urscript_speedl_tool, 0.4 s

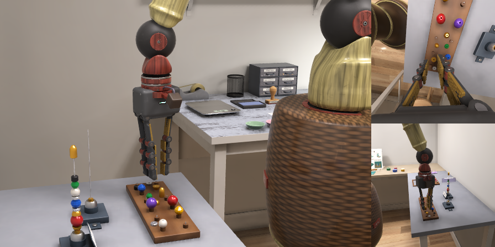R -59 382 1057, 1 100 0, -85 0 -53, 23. Camera 449, 0 26 97, 100 -1 0

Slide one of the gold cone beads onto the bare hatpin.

speedl(in_tool([-0.004, 0.006, 0.071, -0.01, -0.01, 0.04]), a=5)
rq_move(211)
